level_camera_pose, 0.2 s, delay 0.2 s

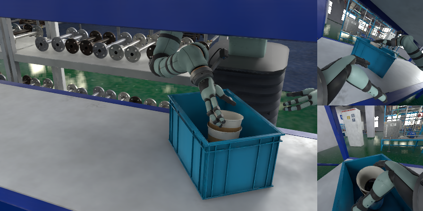R 187 367 758, 68 68 -28, -42 3 -91, 81, tips 13 -20 99, 18 104 95, 4 103 98. L 416 406 933, -85 33 41, 43 0 90, 81, tips 13 10 103, 18 -89 104, 3 -89 105. Camera 1187, 0 41 91, 100 0 0
R547592440568568472458503409081t500500500i500500500m500500500 L604601483415533541543500590081t500500500i500500500m500500500

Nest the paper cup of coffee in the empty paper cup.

R544578449570566475464503407080t500501500i500494505m499496502
